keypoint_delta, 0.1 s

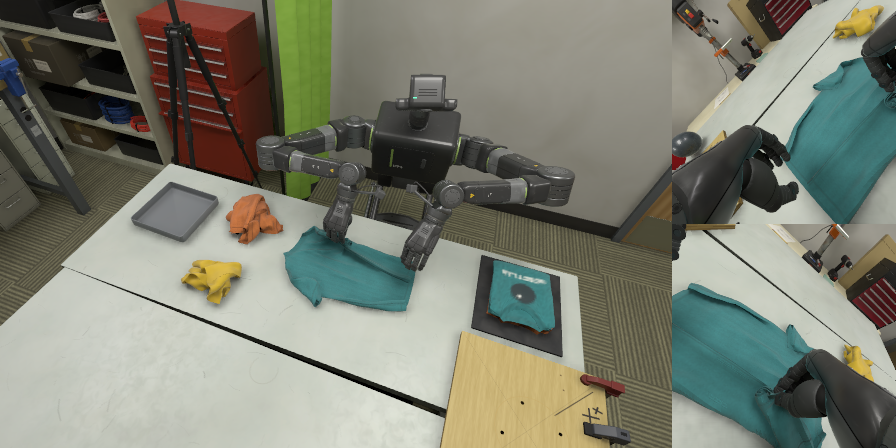R 42 953 827, 4 100 8, -44 9 -89, 0, tips 14 42 125, 21 53 126, 3 51 128, -13 47 121, -28 49 109. L 246 905 712, 0 100 0, 64 0 77, 30, tips 15 -24 124, 21 -69 125, 4 -69 125, -13 -70 122, -28 -72 109. Base. Camera 1026, 2 73 68, 100 -2 0

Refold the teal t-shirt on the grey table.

R499502498501500500501500501t505533484i498481491m502487493r500500500l500501500 L500500500503500504497500497t500500500i500500500m500500500r500500500l500500500 B500500500
